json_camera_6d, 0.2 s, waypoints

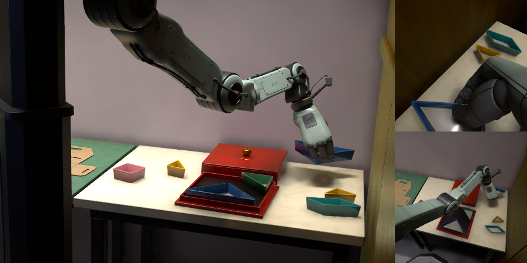R 388 71 1846, 38 71 60, 10 61 -79, 0, tips 20 48 148, 23 65 150, 8 54 76, -13 51 67. Base. Camera 609, 4 -97 -26
{"arm": {"position": [0.388, 0.071, 1.846], "rotation": [0.921, -0.356, -0.159, 0.101, 0.611, -0.786], "gripper": 0.000, "thumb": [0.020, 0.048, 0.148], "index": [0.023, 0.065, 0.150], "middle": [0.008, 0.054, 0.076], "ring": [-0.013, 0.051, 0.067]}, "base": [0.000, 0.000, 0.000]}

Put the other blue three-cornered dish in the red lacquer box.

{"arm": {"position": [0.371, 0.066, 1.837], "rotation": [0.923, -0.377, -0.082, 0.181, 0.610, -0.772], "gripper": 0.000, "thumb": [0.022, 0.063, 0.143], "index": [0.024, 0.050, 0.144], "middle": [0.008, 0.054, 0.076], "ring": [-0.013, 0.051, 0.067]}, "base": [0.000, 0.000, 0.000]}
